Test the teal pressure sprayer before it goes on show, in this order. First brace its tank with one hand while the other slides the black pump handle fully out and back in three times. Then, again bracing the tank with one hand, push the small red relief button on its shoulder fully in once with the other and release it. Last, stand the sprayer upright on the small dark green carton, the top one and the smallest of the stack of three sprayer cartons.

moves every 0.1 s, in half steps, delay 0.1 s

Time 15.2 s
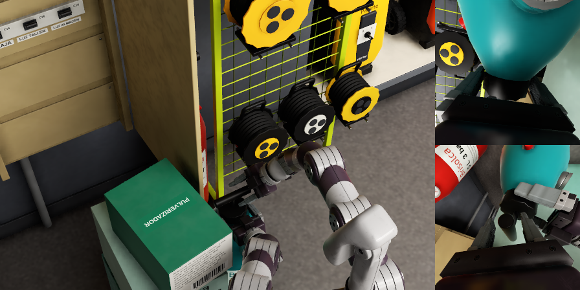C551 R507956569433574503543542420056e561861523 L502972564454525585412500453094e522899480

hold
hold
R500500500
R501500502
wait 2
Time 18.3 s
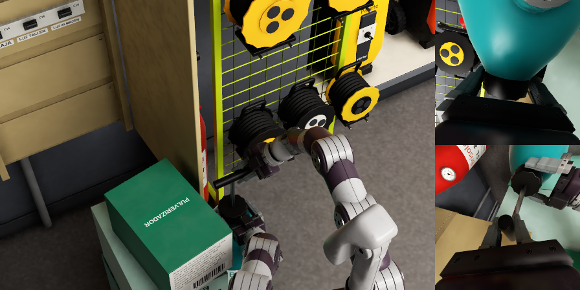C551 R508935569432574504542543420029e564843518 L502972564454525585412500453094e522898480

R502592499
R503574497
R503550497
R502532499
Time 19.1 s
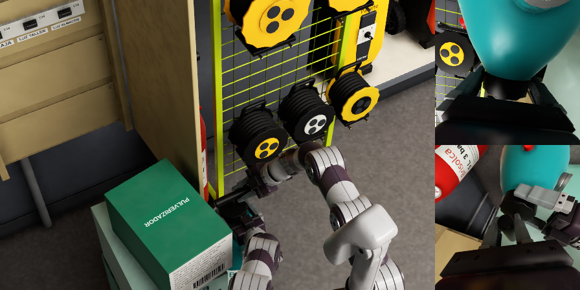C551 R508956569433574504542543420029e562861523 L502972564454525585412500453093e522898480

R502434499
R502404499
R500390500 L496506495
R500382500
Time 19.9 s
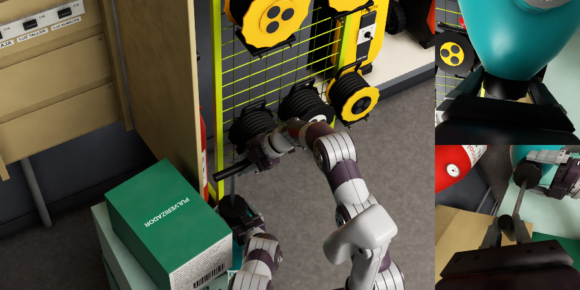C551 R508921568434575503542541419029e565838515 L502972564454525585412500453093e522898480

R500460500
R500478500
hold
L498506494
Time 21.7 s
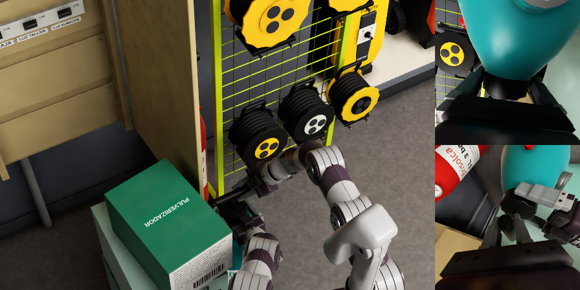C551 R508955569433574504542543420029e562861523 L502972564454525585412500453093e522898480

hold
R501470497
R501434497
R501402497
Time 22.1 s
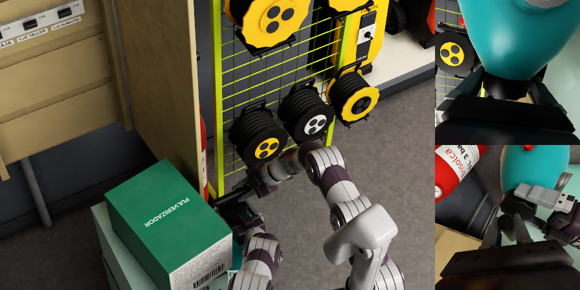C551 R508954569433574504542543420029e562860523 L502972564454525585412500453093e522898480

R501392497
R499386498
R499388498
R499402498
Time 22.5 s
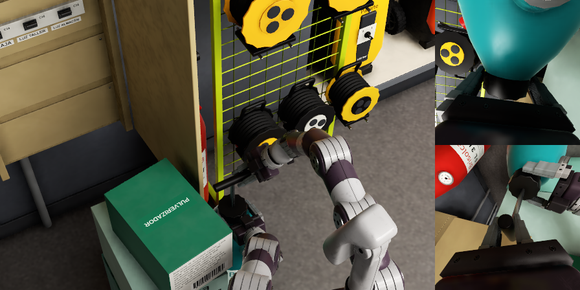C551 R508933569434575503542541419029e564844518 L502972564454525585412500453093e522898480

R499420498
R499444498
R499460498
R500480500
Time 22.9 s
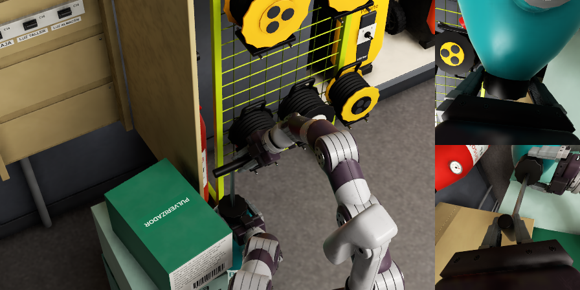C551 R508917568433575503542541419029e565834513 L502972564454525585412500453093e522898480

hold
hold
R501522497
R501556497
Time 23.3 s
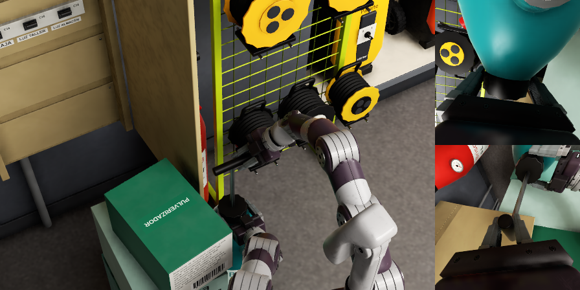C551 R508916568433574503542541419029e565834513 L502972564454525585412500453093e522898480

R501592497
R501606497
R501610497
R501606497
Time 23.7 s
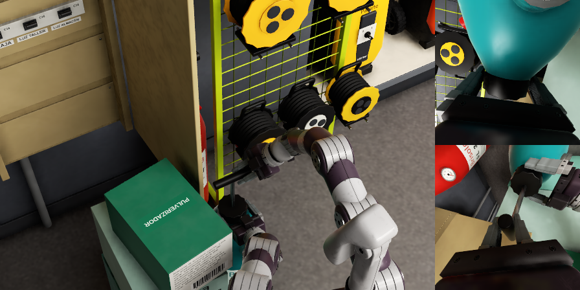C551 R508935568432574504542543420029e564844518 L502972564455525586412500453093e522898480

R501590496
R503570495
R503548495
R503530495
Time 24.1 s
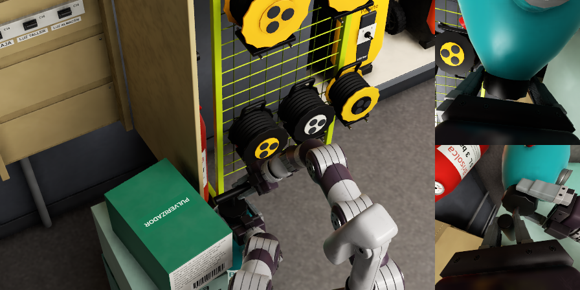C551 R508953569432574504542543420029e562858522 L502972564455525586412500453093e522898480

R501514496
hold
hold
R502494499500500500500
hold
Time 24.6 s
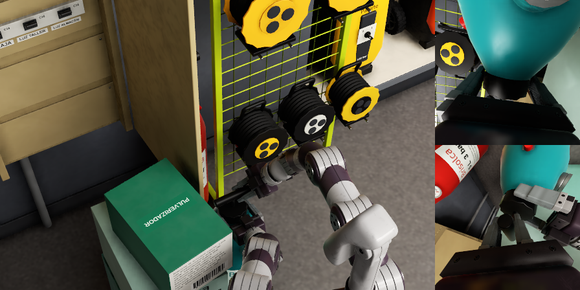C551 R508956569433574504542543420029e562861523 L502972564455525585412500453093e522898480

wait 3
R501494497
hold
hold
R502494499500500500520
R499502498 L496506495499500498500
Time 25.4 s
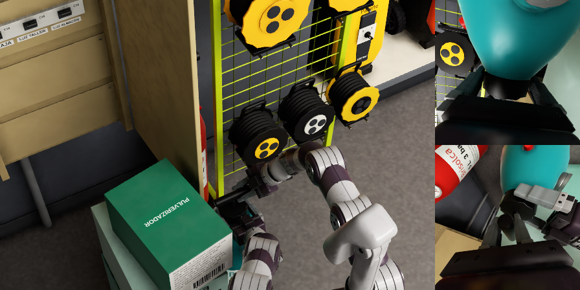C551 R508955569433574504542543420032e562861523 L502972564455525585412499453093e522898480

R498508494499500498500
R510506499
R528494509
R547488516
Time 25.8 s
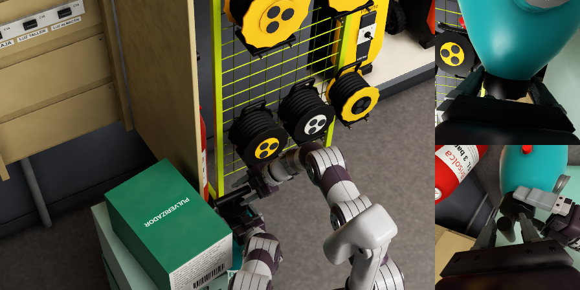C551 R510956569433574504542542420049e562862523 L502972564455525586412499453093e522898480

R560484522
R561494526497506503500
R556510528490518508500
R546530525485528511500
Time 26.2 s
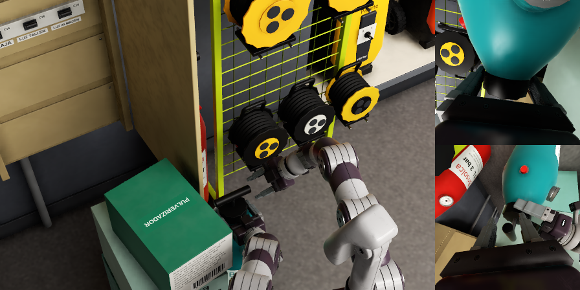C551 R522955574432573505539542418049e570861525 L502972564455525586412499453093e522898480

R537544521481536513460
R530550520478540516460
R529552522478542516468
R529558522480542515500
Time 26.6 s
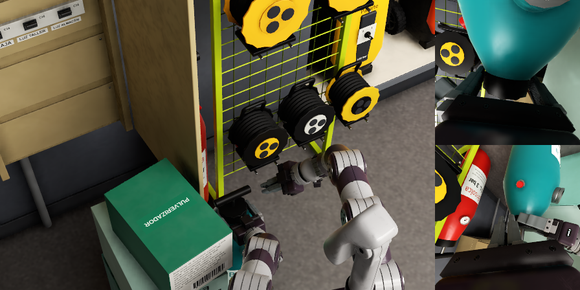C551 R529964579427567512512531406009e577871528 L502972564455525586412499453093e522898480

R527566518480540515500
R517566513487530511500
R506564504
R499544498
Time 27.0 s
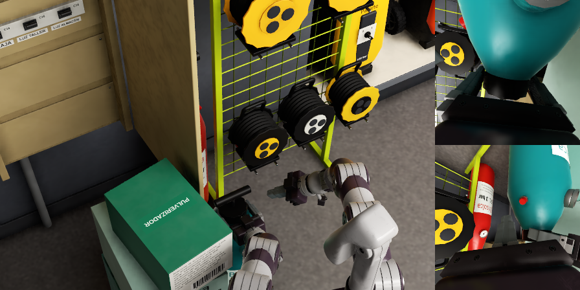C551 R534978583425562522487519403000e581885529 L502972564455525586412499453093e522898480

R497520497500502500500
hold
hold
R500498500
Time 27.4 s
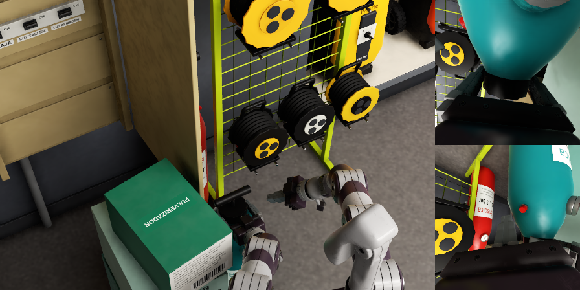C551 R534982583425562523486518403000e581891528 L502972564455525586412499453093e522898480

hold
R497500497
R489508493
R481516487
R473524484
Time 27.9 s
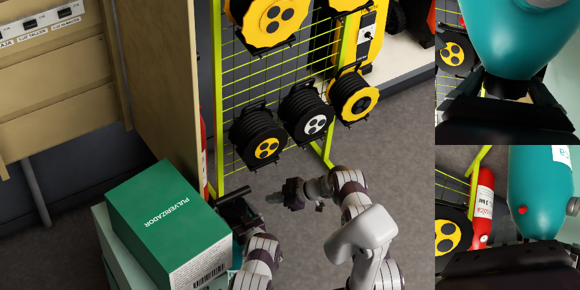C551 R532984582425562523486518403000e580892528 L502972564455525586412499453093e522898480

R469528483
R473526484
R481516487
R486510490
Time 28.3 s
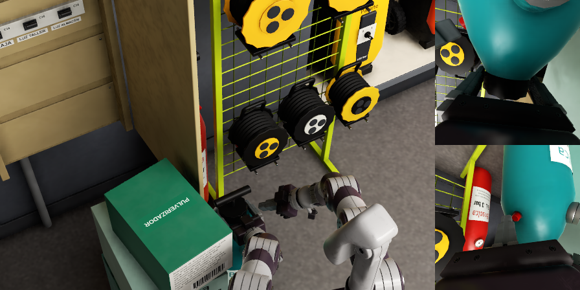C551 R527989579425562523486518403000e577897526 L502972564455525586412499453093e522898480

R489508493
R489508493
R489506493
R491506492
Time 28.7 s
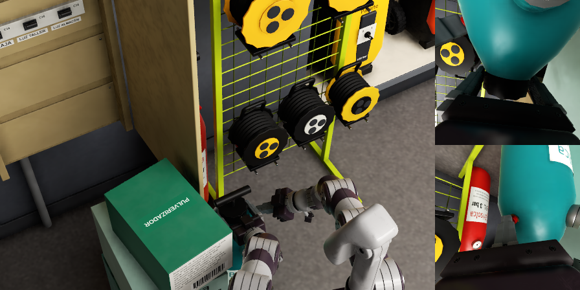C551 R524991578425562523486519403000e575899526 L502972564455525586412499453093e522898480

R492506494
hold
hold
hold
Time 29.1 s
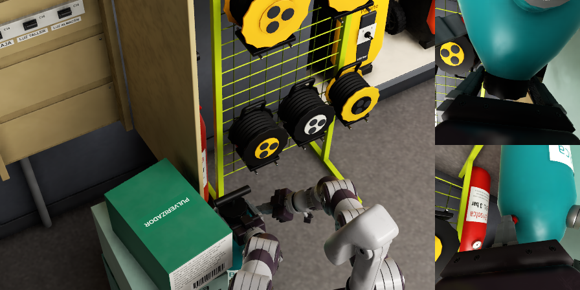C551 R524992578425562523485519403000e575899525 L502972564454525585412500453093e522898480

hold
hold
hold
hold
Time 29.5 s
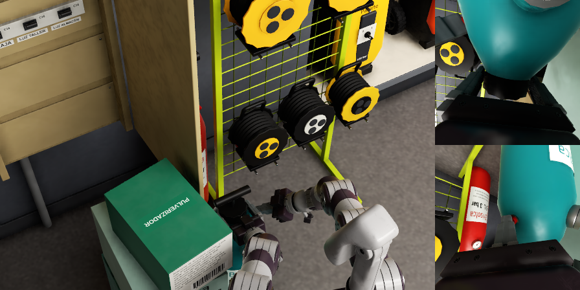C551 R524992578425562523485519403000e575899525 L502972564454525585412500453093e522898480

hold
R506494500
R519482506499500498540
R537468517497502499540
R554458522493504498540 L496502495
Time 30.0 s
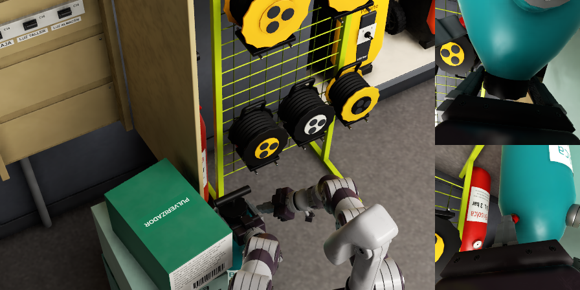C551 R526990578425562523486519403003e576897526 L502972564455525586412499453093e522898480

R569454523489508498540 L496500495
R578452524484512495540 L496498495
R580450524481514494522 L497494497
R579452522481514494500 L497490497
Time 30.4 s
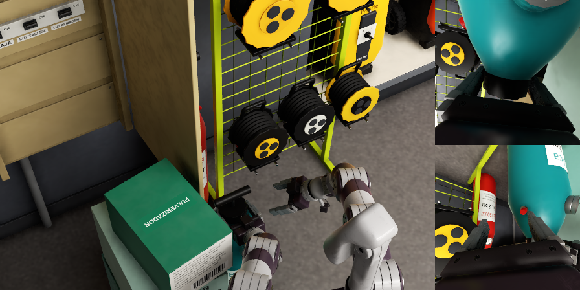C551 R540982583428566522480511403083e584888529 L502972564455525586411499454093e521897480

R567460517484512495500 L497484497
R551468512489510498500 L497478497
R528480507 L499470498
R511490501497502499500 L502464499
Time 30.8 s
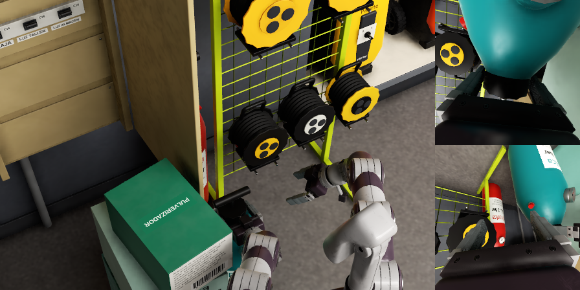C551 R554974587432570521471501404094e591881530 L502971563455528585411500453092e521895480

L504466501505500503490
L504468501
hold
hold
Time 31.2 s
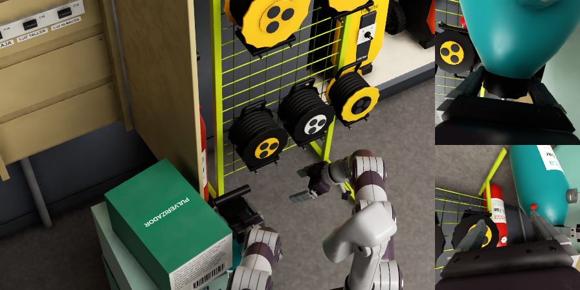C551 R555973588432571521470500404094e592880530 L502968563455529585412499453092e522891481

hold
hold
hold
L501484497507500502500
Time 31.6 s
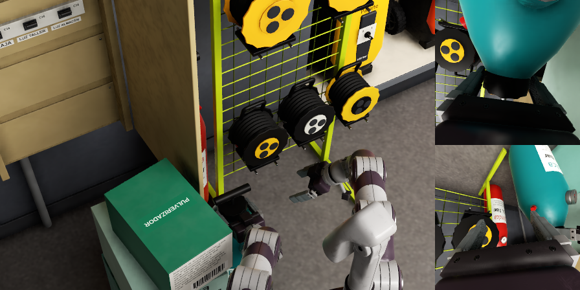C551 R555973588432571521470500404094e592880530 L502968563455528585412499453092e522891481

L499486498509500501500
R499496496 L499488498
R498496494
hold
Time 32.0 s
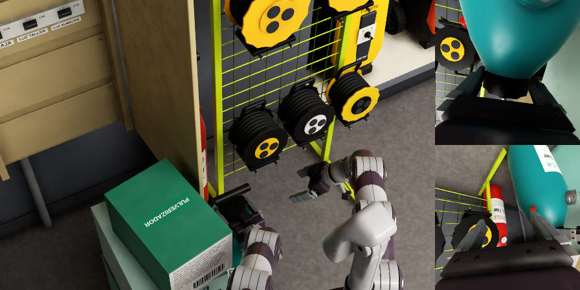C551 R555973588432571521470500404094e592880530 L502967564455526585412501453092e522891481

L501486497505500503500
R499494498
hold
L501482497
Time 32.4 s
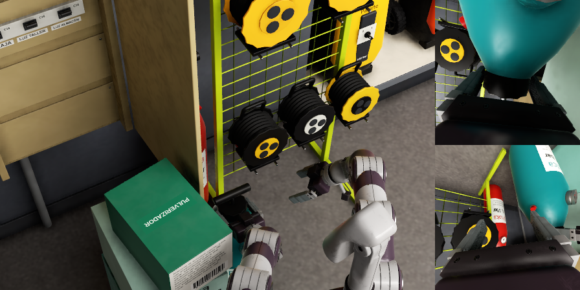C551 R555973587432571521470500404094e592880530 L502967563455527585412500453092e522891481

L502472493
L504454492
L504440492
L506426492507502502500
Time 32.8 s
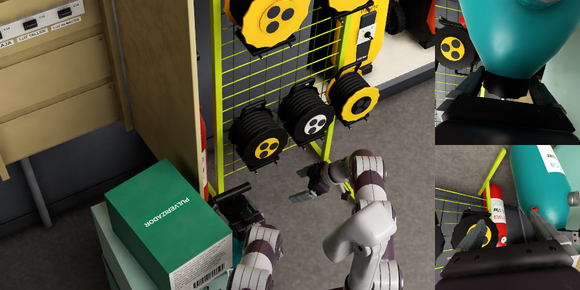C551 R555973588432571520471500404094e592879530 L502964563455528585412499453092e522887481

L507414489507504502500
L511400488507504502500
L515388487507504502500
L523380486507504502500
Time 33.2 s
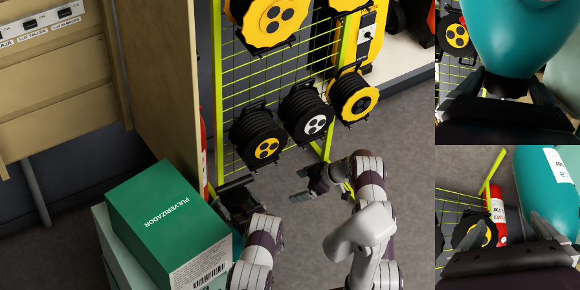C551 R555973588432571520471499404094e592880530 L504949561457528586410499456092e523871480

L527376487507504502500
L530380488509506501500
L530380488508506499500
L530380483508506499500
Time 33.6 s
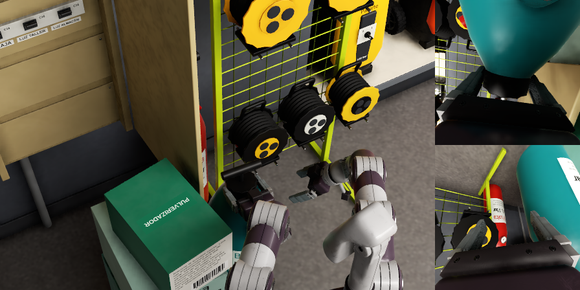C551 R555973587432571520471499404094e592880530 L509927558461528588409499460092e524850474

L528380478
L525380473507506502500
L519380468507506502500
L514380466509506501500
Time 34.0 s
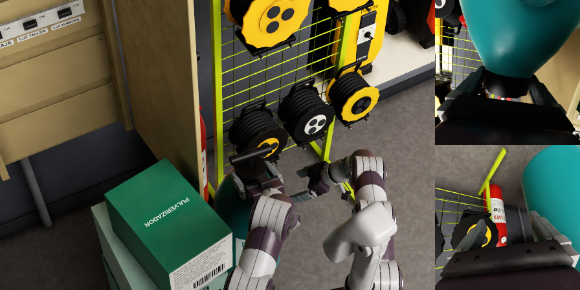C551 R555973588432571520471499404094e592880530 L515904554464528589407499463092e524831463

L512378466509506501500
L510382467508506499500
L508380468508504499500
L508380468508506499500
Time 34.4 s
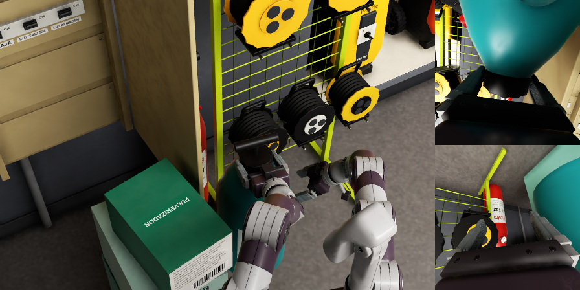C551 R555973587432571520471499404094e592880530 L518882547468528591405498467092e520816449

L506378468508506499500
L504376469508506499500
L503376472508506499500
L502374474508506499500
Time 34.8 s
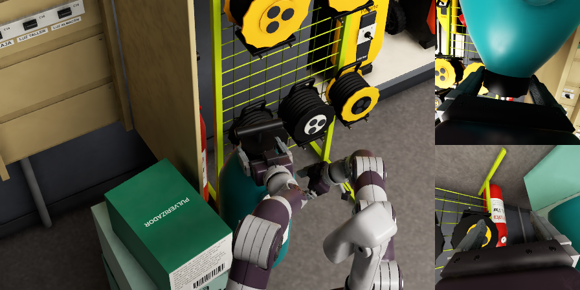C551 R555973587432571520471500404094e592880530 L519860540472528592404498471092e514805433

L502374476510506499500
L503370478510506499500
L508370478510506499500
L510372480508508499500
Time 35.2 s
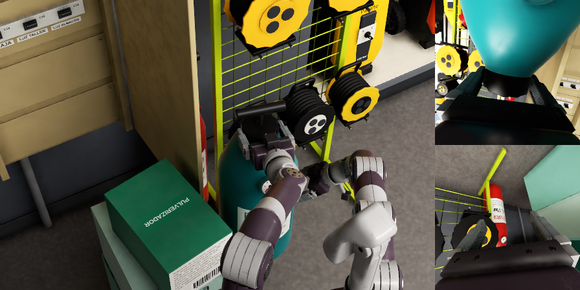C551 R555973587432571521471500404094e592880530 L519837536475528593403498475092e509800420

L511370482508508499500
L508368487510508499500
L504368492510506499500
L503368497510508499500
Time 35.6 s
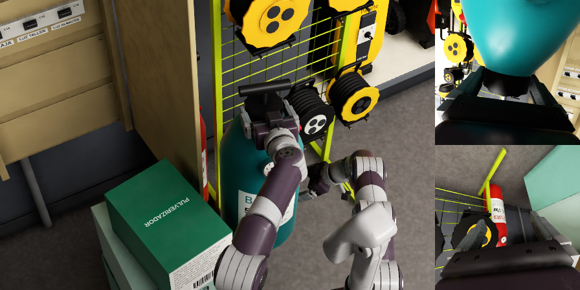C551 R555973587432571521471500404094e592880530 L521814532479529594402499479092e506798413

L500376500508508499500
L499376496
L499380496510504499500
L500390494
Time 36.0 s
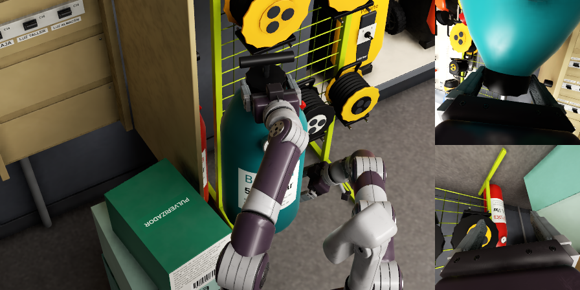C551 R555973587432571521470500404094e592880530 L521792533484530594401499483092e508799417

L499416496510504499500
L499430496
L499446496511502501500
L499460496
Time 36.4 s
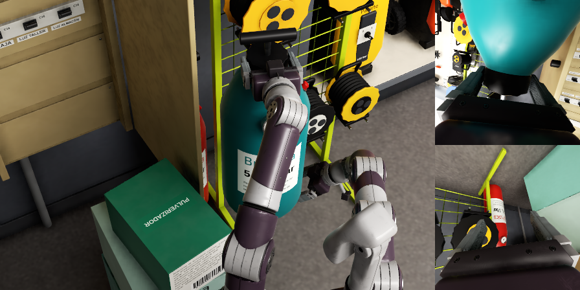C551 R555973587432571521470500404094e592880530 L521776533487530594401499486092e511801426

hold
L500484494
hold
hold
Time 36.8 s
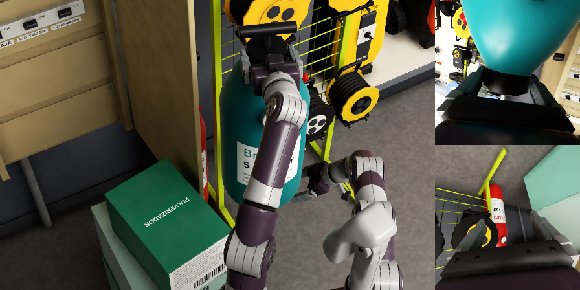C551 R555973587432571521470500404094e592880530 L521773533487527596401500487092e511801427

R499492498 L500480494e498494494
R499478498e500486500 L500466494e499480498
R499462498e500468500 L500450494e500466500
R501452496e500460500 L499444492e501458504
